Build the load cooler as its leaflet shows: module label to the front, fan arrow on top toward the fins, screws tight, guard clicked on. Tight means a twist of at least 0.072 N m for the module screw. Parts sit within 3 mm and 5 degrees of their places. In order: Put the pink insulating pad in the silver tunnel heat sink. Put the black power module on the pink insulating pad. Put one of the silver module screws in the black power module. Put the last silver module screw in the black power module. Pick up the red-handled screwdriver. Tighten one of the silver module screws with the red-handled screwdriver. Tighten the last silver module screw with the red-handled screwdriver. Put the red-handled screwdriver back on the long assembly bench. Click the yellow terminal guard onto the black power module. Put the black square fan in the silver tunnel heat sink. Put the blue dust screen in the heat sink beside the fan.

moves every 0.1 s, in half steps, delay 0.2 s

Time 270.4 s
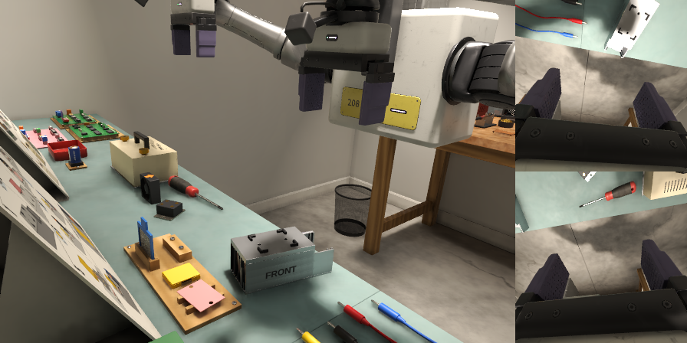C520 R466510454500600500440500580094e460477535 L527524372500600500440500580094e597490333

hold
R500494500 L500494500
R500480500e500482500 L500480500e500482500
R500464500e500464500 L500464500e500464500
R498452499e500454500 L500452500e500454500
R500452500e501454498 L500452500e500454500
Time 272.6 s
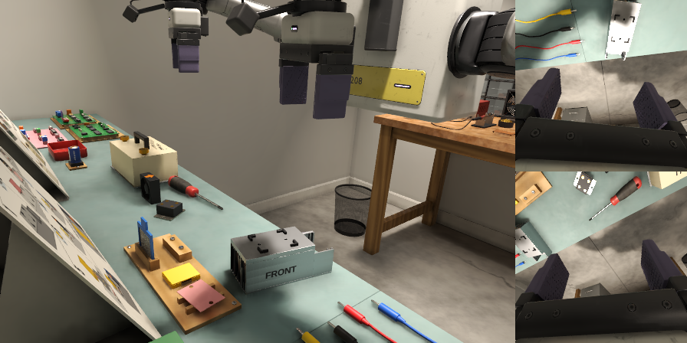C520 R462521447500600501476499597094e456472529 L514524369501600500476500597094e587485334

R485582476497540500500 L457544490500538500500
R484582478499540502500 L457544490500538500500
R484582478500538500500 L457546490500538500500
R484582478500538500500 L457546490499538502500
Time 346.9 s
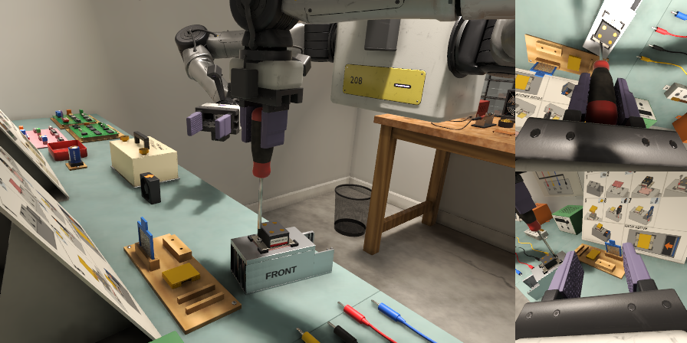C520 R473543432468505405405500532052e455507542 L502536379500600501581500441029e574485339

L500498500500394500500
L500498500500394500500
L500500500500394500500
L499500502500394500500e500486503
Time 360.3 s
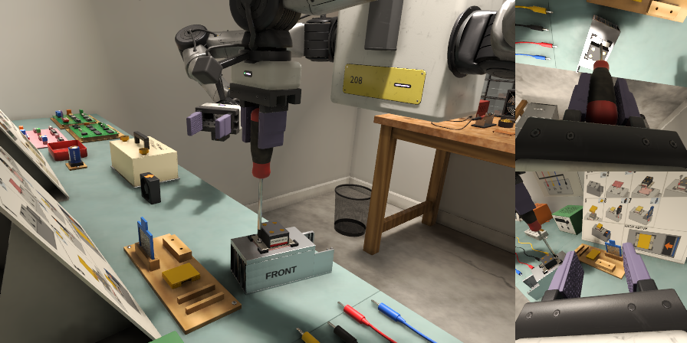C520 R473543432468505405405500532052e455507542 L502536378500600500427500569029e573473343

L500500500500394500500e498480509
L500500500500402500500
L500502500500438500500
L500506500500476500500
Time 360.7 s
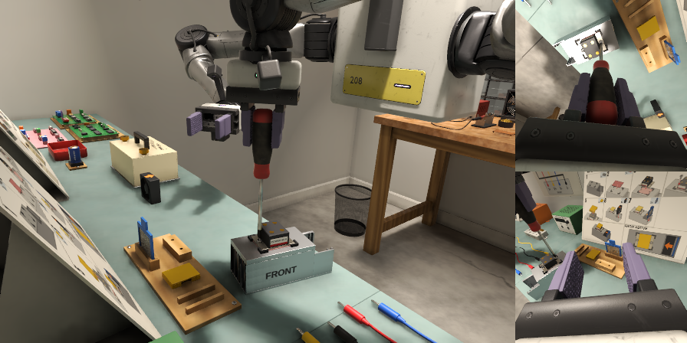C520 R473543432468505405405500532052e455507542 L502536378500600500400500498029e573469344

L500510500
L500510500
hold
hold
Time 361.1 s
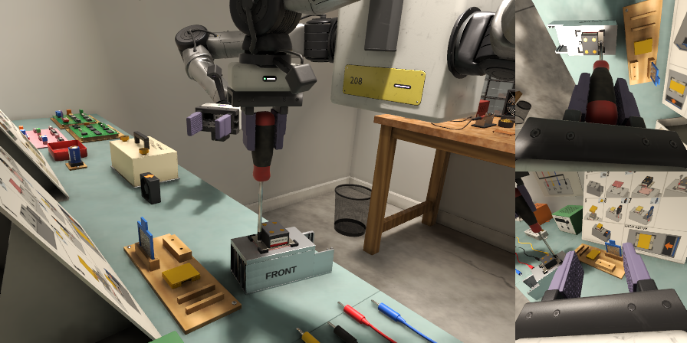C520 R473543432468505405405500532052e455507542 L502538378500600500402500480029e573469344

L500502500500546500500
L500502500500592500500e503514492
L500502500500610500500
L500502500500612500500e503516492
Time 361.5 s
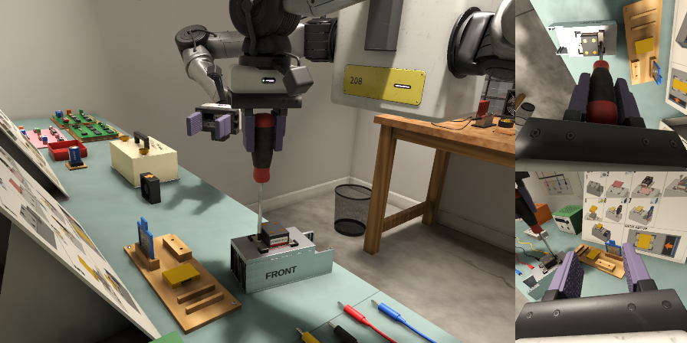C520 R473543432468505405405500532052e455507542 L502538378500600500400500501029e573471344

L500502500500612500500
L500502500500612500500e502516494
L500502500500612500500
L500502500500612500500e502516494
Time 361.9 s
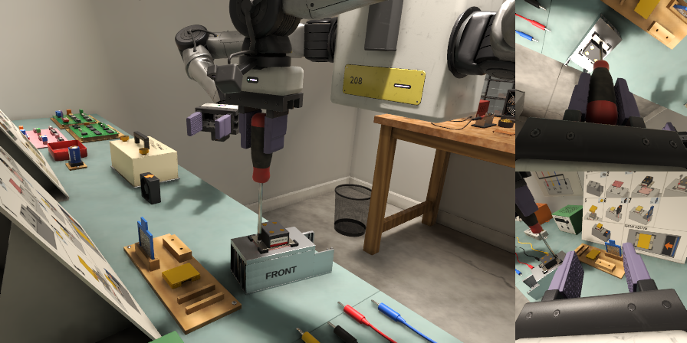C520 R473543432468505405405500532052e455507542 L502538378500600500433500574029e573474342

L500502500500612500500
L500502500500612500500e501514496
L500502500500612500500
L500502500500612500500e500512497
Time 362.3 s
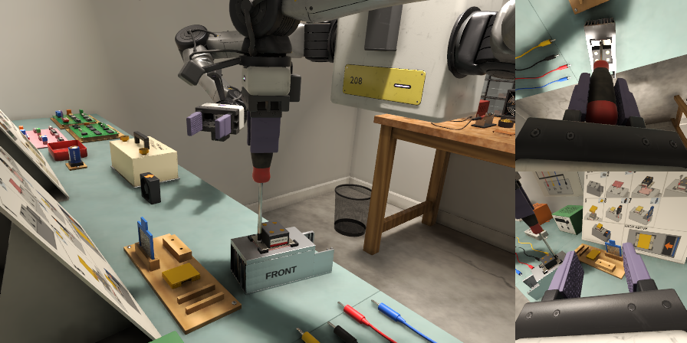C520 R473543432468505405405500532052e455507542 L502538379500600500508500600029e573478341

L500502500500612500500
L500502500500612500500
L500502500500612500500e500512497
L500502500500612500500
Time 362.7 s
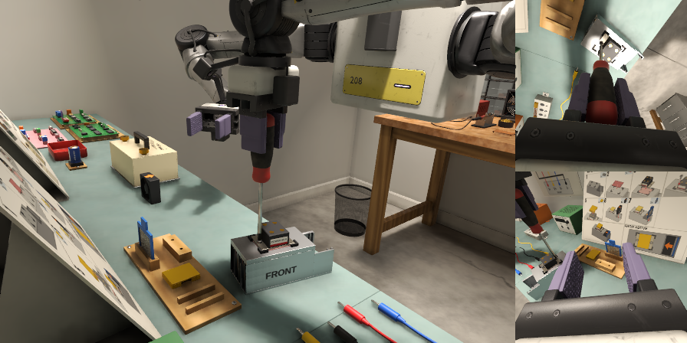C520 R473543432468505405405500532052e455507542 L502538379500600500585500553029e573481340

L500502500500612500500e498510499
L500502500500612500500
L500502500500612500500e502510497
L500502500500604500500
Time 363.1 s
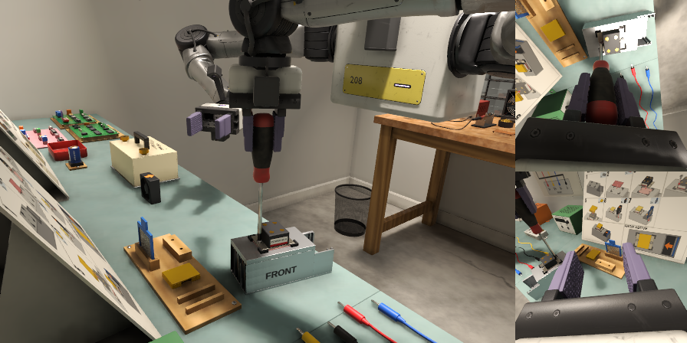C520 R473543432468505405405500532052e455507542 L502538379500600500599500484029e573483340

L500496500500566500500
L500490500
L500488500502490501500
L498494499500466500500e502488501
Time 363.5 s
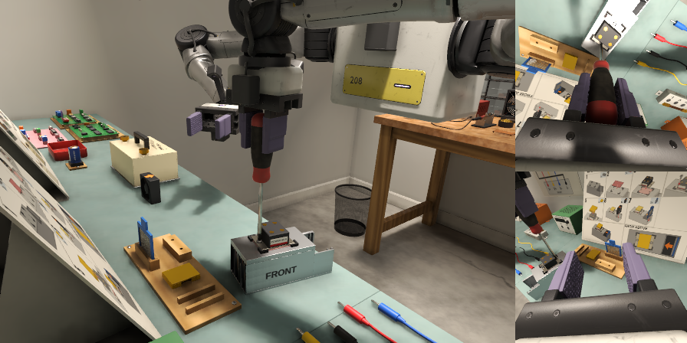C520 R473543432468505405405500532052e455507542 L502537379501600500573499431029e573484340

L500498500500436500500
L500498500500410500500
L500498500500398500500e500488503
L500500500500396500500
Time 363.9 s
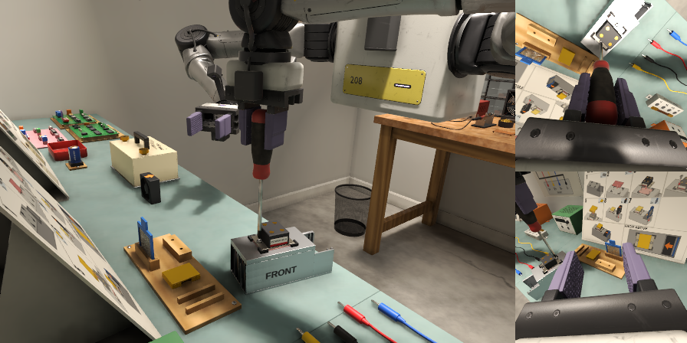C520 R473543432468505405405500532052e455507542 L502536379500600500595500468029e573483340

L500500500500398500500
L500500500500398500500e496486505
L498498499500396500500
L498498499500402500500
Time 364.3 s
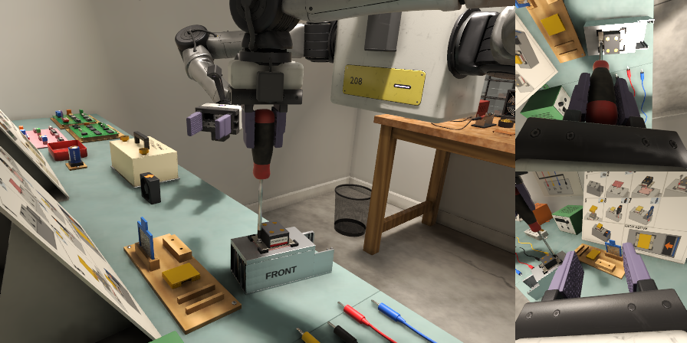C520 R474543432468505405405500532052e455507542 L502536379500600500591500542029e573480341

L500504500500438500500
L502508501
L500510500
L500508500
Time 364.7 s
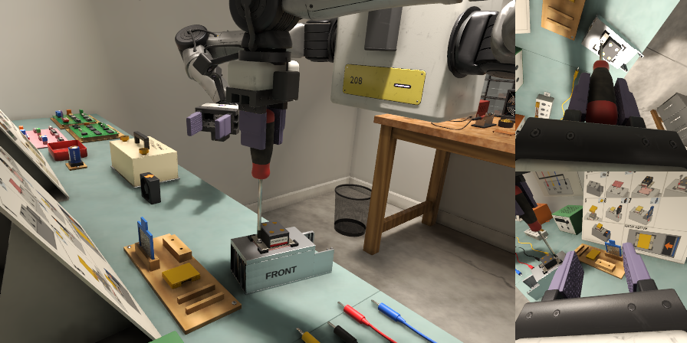C520 R473543432468505405405500532052e455507542 L502537378500600500562500578029e573479341

hold
L500502500
hold
hold
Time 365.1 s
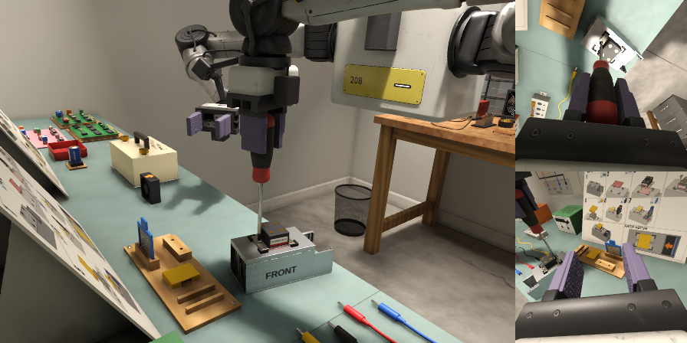C520 R473543431468505405405500532052e455507542 L502538378500600500562500578029e573480341

L500504500500540500500e499498502
L500504500500580500500
L500504500500598500500
L500506500499600502500e500512497
L500506500499600502500
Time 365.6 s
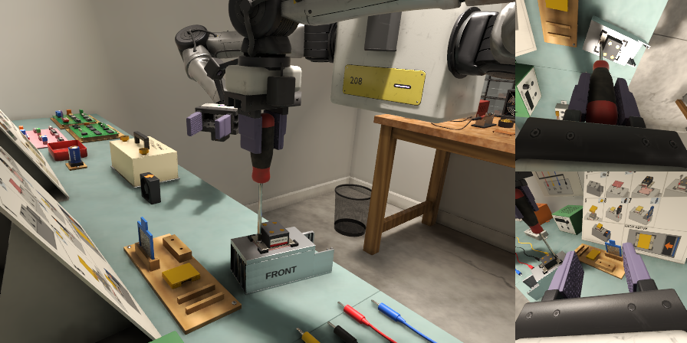C520 R473543431468505405405500532052e455507542 L502538378500600500590499543029e573481341

L500506500500594500500
L500506500500560500500
L500506500499524502500
hold
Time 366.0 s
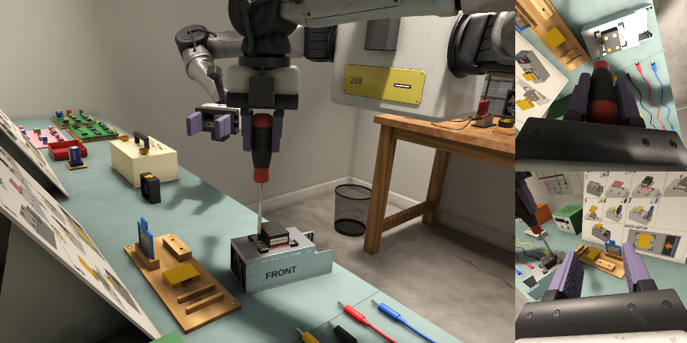C520 R473543431468505405405500532052e455507542 L502538379501600500599499483029e573483340

hold
L501506498500524500500
L501506498500550500500e500500500
L500506500499562502500
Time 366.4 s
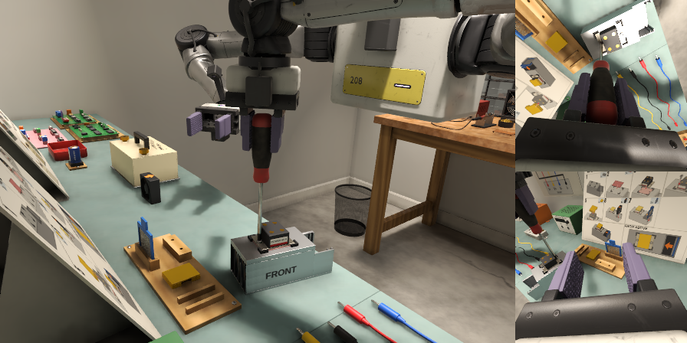C520 R473543431468505405405500532052e455507542 L502538379501600500597499475029e573483340

L500506500499558502500
L500506500499538502500
hold
hold
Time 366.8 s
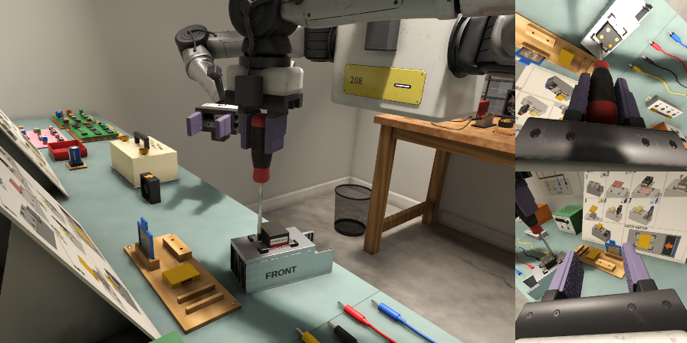C520 R473543431468505405405500532052e455507542 L502538379500600500581500441029e573484340

hold
L500506500500534500500
L500506500500562500500
L500506500502548501500
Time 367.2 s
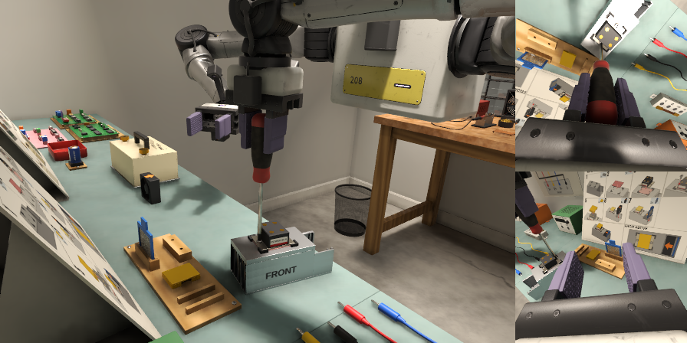C520 R473543431468505405405500532052e455507542 L502538379501600500570499429029e573484340

hold
hold
L500506500499502502500
hold
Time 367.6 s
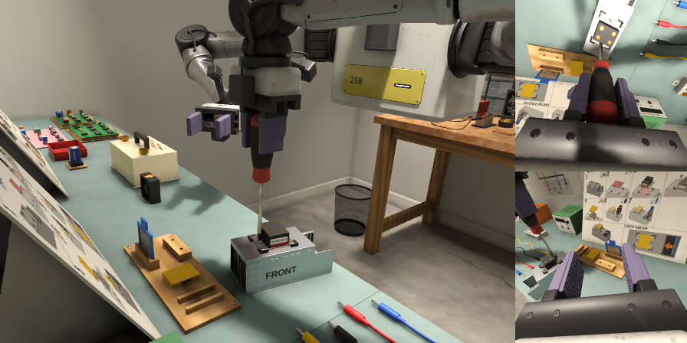C520 R473543431468505405405500532052e455507542 L502538378501600500559500420029e573485340

hold
L500506500500530500500e500500500
L500506500500556500500
L500506500499544502500
hold
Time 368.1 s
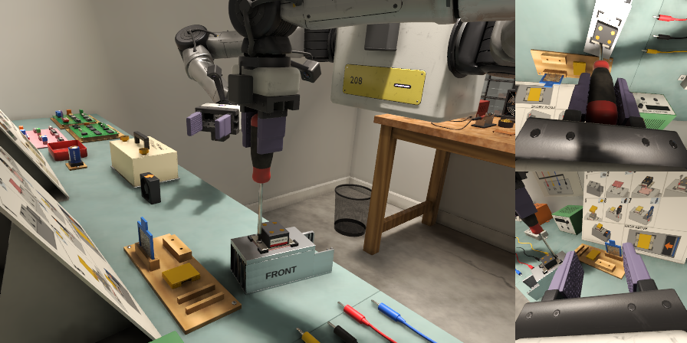C520 R473543431468505405405500532052e455507542 L502538379501600500543500410029e573485340

hold
hold
L500506500500496500500
L500504500500492500500
L502484501
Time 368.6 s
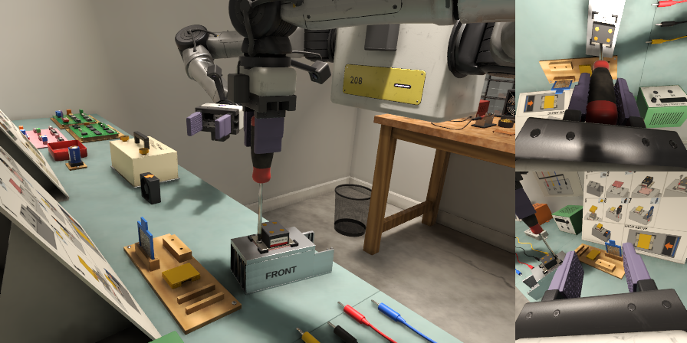C520 R473543431468505405405500532052e455507542 L502538379501600500537500407029e573485340

L504464501
L516452505e513470500
L529458512e521470496
L542478517
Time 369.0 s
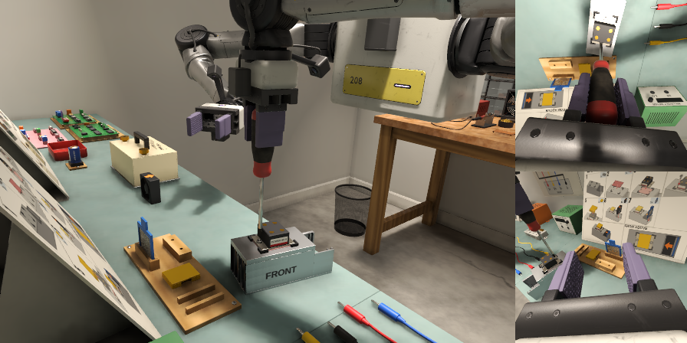C520 R474543432468505405405500532052e455507542 L503533379500600500540500408029e574482340

L550500520500502500500
L539520514
L521530508
L508530503
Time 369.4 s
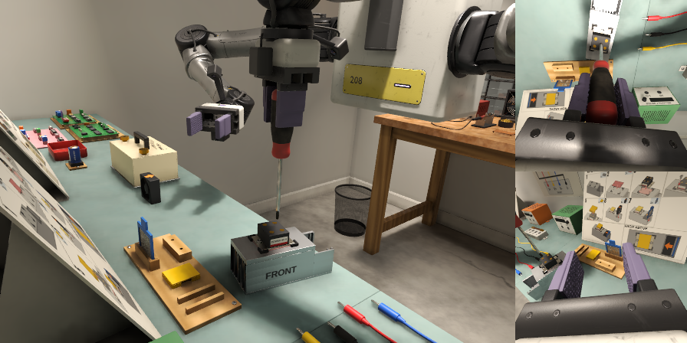C520 R474543432468505405405500532052e455507542 L512530383500600500539500408029e580481337

L500524500
L500518500
L500514500
L500508500
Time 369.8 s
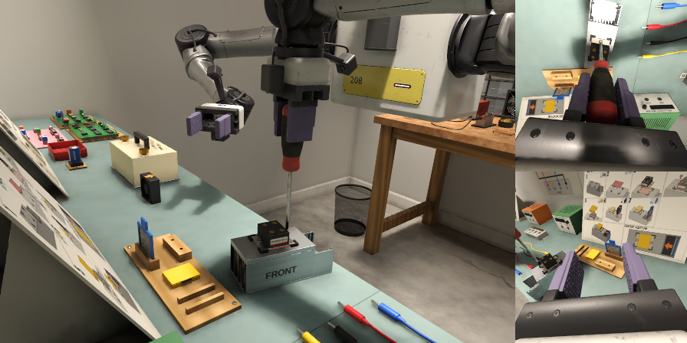C520 R473543432468505405405500532052e455507542 L513536383500600500539500408029e580484337

hold
L500506500
hold
L500506500500506500500
L500506500500532500500e500500500
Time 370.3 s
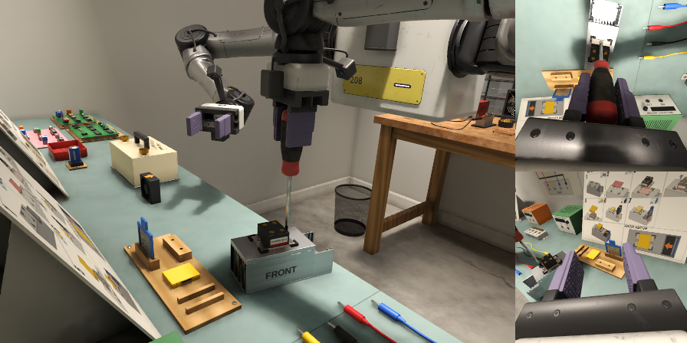C520 R473543431468505405405500532052e455507542 L513536383500600500539500408029e580484337

L500504500500554500500
L500498500500542500500
L500490500
L500488500500488500500
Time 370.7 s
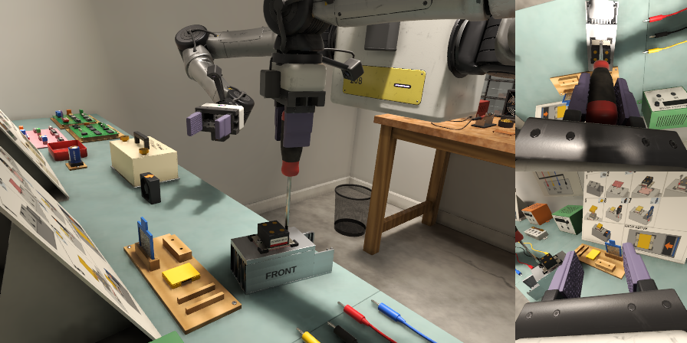C520 R473543431468505405405500532052e455507542 L513537383500600500515500401029e580484337

L500492500500466500500
L500498500500436500500e502488501
L500500500500410500500
L500498500500396500500
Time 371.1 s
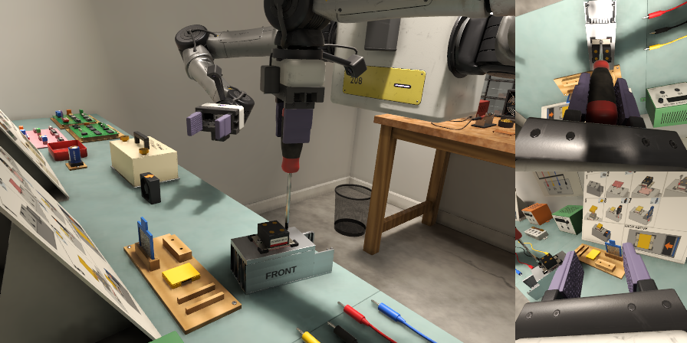C520 R473543432468505405405500532052e455507542 L513535383500600500529500404029e580483337

L500500500500394500500e500488503
L500500500500394500500
L500500500498394499500
L498500499498394499500e496486505
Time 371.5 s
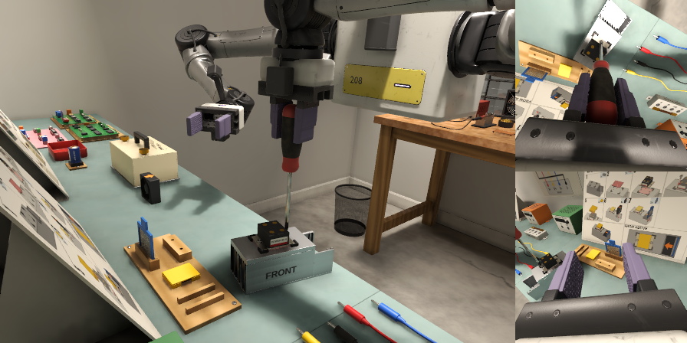C520 R473543432468505405405500532052e455507542 L513535383500600500586500450029e580481337

L498500499500396500500
L500498500499394502500
L500498500500394500500e499486504
L500500500500394500500
